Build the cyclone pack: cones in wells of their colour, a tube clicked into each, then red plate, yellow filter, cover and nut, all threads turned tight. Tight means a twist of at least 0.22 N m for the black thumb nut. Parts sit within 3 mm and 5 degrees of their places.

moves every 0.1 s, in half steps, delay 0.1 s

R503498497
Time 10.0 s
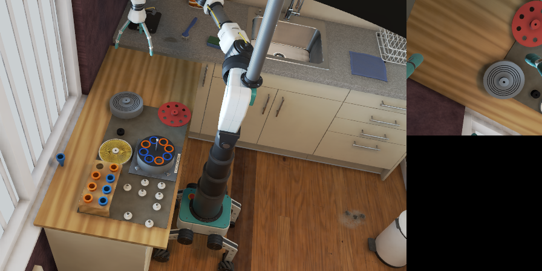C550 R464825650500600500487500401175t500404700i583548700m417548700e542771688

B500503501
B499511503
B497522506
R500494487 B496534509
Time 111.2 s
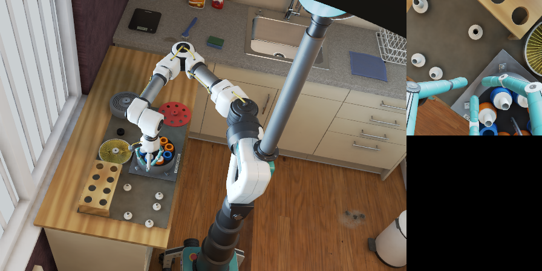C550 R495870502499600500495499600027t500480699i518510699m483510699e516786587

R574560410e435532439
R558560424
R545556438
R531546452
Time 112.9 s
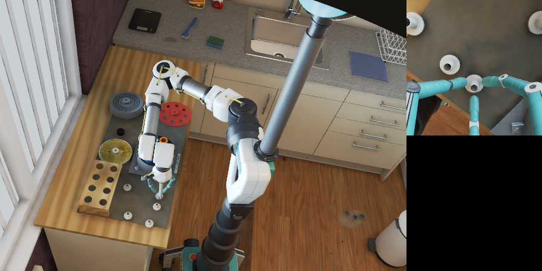C550 R507892487500600500495500600027t500481699i518510699m483510699e503798572

hold
hold
Rt500502500i498499500m502499500
Rt500504500i496498500m504498500
Rt500504500m504498500
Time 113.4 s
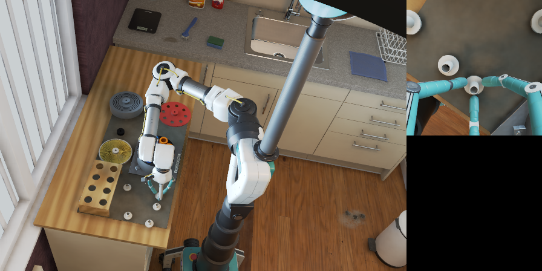C550 R507893487500600500495500600025t500482699i517510699m484509699e503799572

Rt500504500i496498500m504498500
Rt500501499m503499499
Rt500507498i491495497m509495497
Rt500500501i499499500m501499500
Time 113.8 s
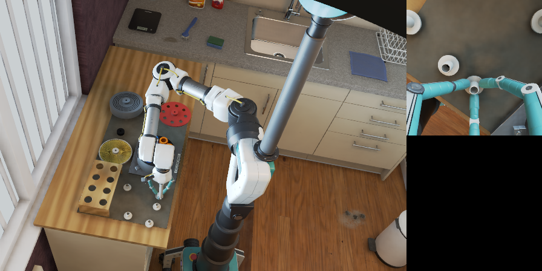C550 R507893487500600500495500600015t500486699i512507699m488507699e503799572

Rt500506499i493495498m507495498
Rt500512496i486491494m515491494
Rt500514494i483490492m518490492
R501496498t500510496i487493494m514493494
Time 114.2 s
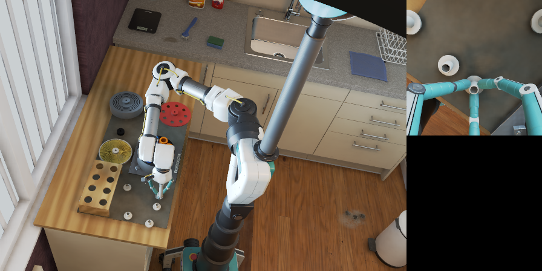C550 R507893487500600500495500600011t500488699i510506699m490506699e503799572

R500480500500498500500t500508497i489494495m511494495
R496458505t500509497i488492495m513492495
R484432520500496500500t500511496i485491494m515491493
R470412540500494500500t500513495i483490493m517490492
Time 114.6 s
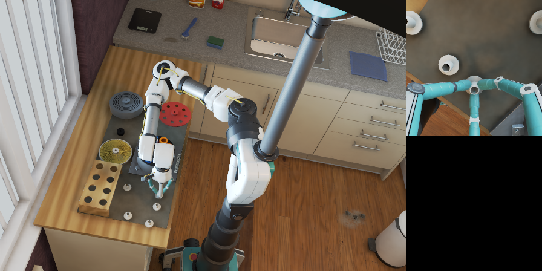C550 R506890487500600500495500600010t500488698i510506698m490506699e504797574

R454402562500490500500
R445400580500488500500e575434579
R442402594500488500500i482489492m518489492
R445402601500488500500
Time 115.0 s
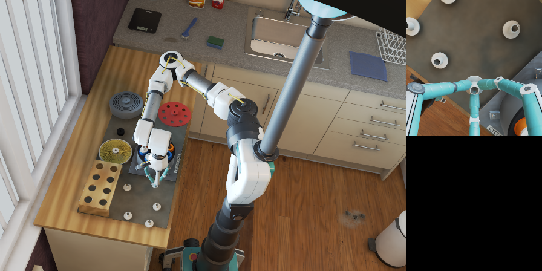C550 R499876496500600500490500599010t500489698i510506698m491506698e513787584

R457404610501490498500
R467406616503488499500
R478416622502488501500
R484434629502488501500
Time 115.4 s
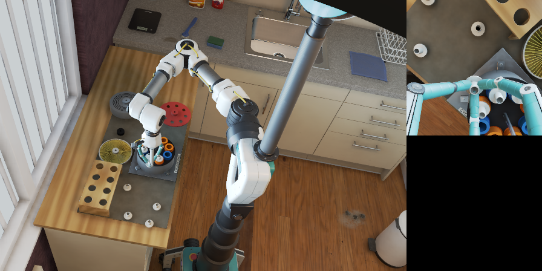C550 R492862513500600500484500599010t500489698i510506698m491506698e529782596

R485470627500490500500
R483510620501490498500
R483538598500490500500
R484552577502492501500
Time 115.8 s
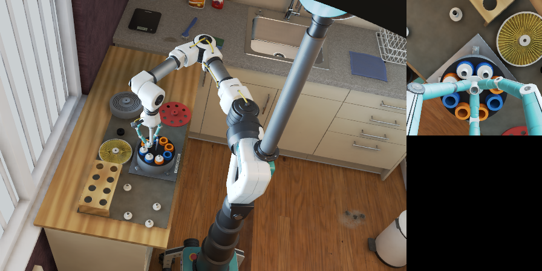C550 R489858532500600499479501598010t500489698i510506698m491506698e545783603

R487550553
R491540535
hold
R499512508
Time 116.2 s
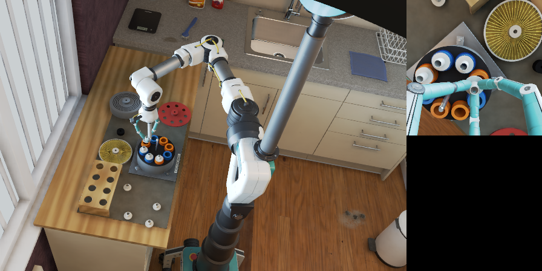C550 R487865541500600500476500597010t500489698i510506698m491506698e549784604

hold
hold
hold
hold
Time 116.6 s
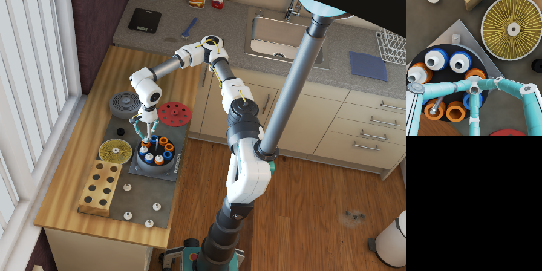C550 R487866542500600500476500597010t500489698i510506698m491506698e549784604

R501508498
R501518498
R501524498
R501526498
R501528498
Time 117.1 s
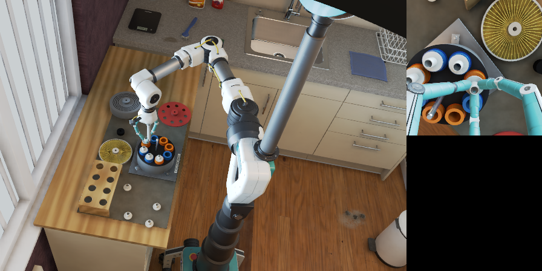C550 R487870542500600500476500597010t500489698i510506698m491506698e549785604

R503532499
R503530499i482490493m519490492
R503532499
Rt500513496i482489493m518489493
